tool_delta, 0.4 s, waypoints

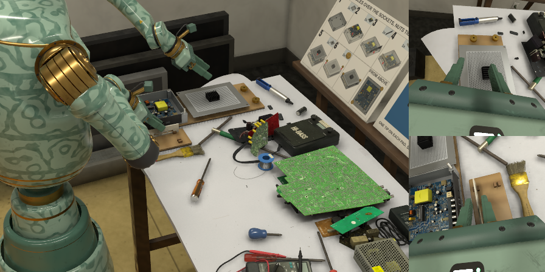R -139 1110 1694, 64 73 25, 37 0 -93, 20. L 5 1056 1932, 74 66 9, 12 0 -99, 51. Base. Camera 1159, 0 56 83, 100 0 0

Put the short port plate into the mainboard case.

R498500503500500500500 L500500500 B500501500
